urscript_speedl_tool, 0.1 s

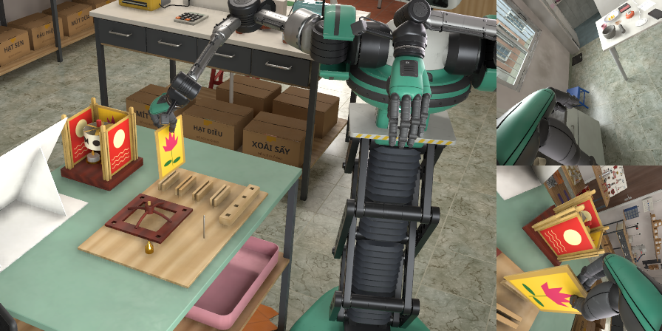R -199 858 1686, 20 90 40, -90 0 44, 0, tips 15 38 124, 24 54 125, 6 54 125, -10 42 57, -22 41 53. L 308 573 1163, 0 100 0, 11 0 99, 96, tips 15 12 123, 21 -106 124, 4 -106 125, -13 -107 122, -28 -104 102. Base. Camera 1056, 2 50 87, 100 -3 0

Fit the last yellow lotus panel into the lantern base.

speedl(in_tool([-0.091, 0.022, -0.199, -0.08, 0.00, -0.16]), a=5) # right
rq_move(255) # right
set_thumb([0.000, 0.000, 0.000]) # right
set_index([0.000, 0.000, 0.000]) # right
set_middle([0.000, 0.000, 0.000]) # right
set_ring([0.000, 0.000, 0.000]) # right
set_little([0.000, 0.000, 0.000]) # right
speedl(in_tool([0.000, 0.000, 0.000, 0.00, 0.00, 0.00]), a=5) # left
rq_move(0) # left
set_thumb([0.000, 0.000, 0.000]) # left
set_index([0.000, 0.000, 0.000]) # left
set_middle([0.000, 0.000, 0.000]) # left
set_ring([0.000, 0.000, 0.000]) # left
set_little([0.000, 0.000, 0.000]) # left
set_base([0.000, 0.000, 0.00])
